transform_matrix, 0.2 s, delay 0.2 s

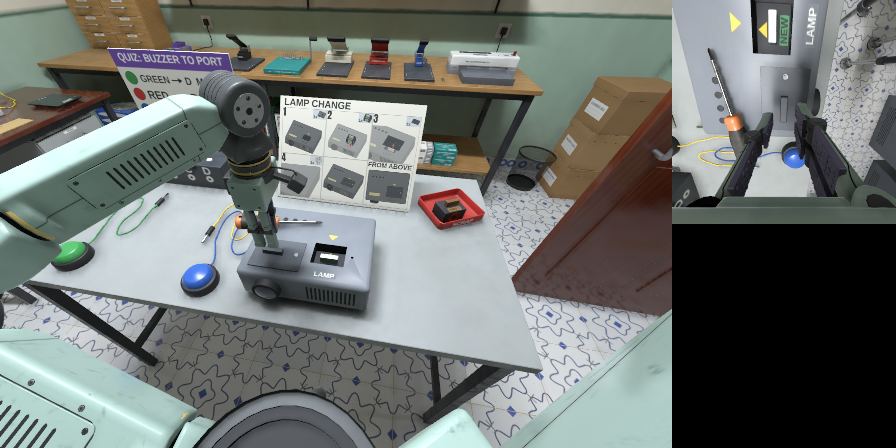R 604 -79 165, 0 0 -100, -83 56 0, 28. Base. Head -27 45. Camera 229 -37 540, 63 -32 -71, -45 -89 0
matrix: -0.563 -0.826 0.000 0.604 -0.826 0.563 0.001 -0.079 -0.001 0.001 -1.000 0.165; gripper: 0.028
base: 0.000 0.000 0.000
head: -0.470 0.784

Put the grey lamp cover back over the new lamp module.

matrix: -0.601 -0.800 -0.002 0.605 -0.800 0.601 -0.001 -0.078 0.002 0.001 -1.000 0.165
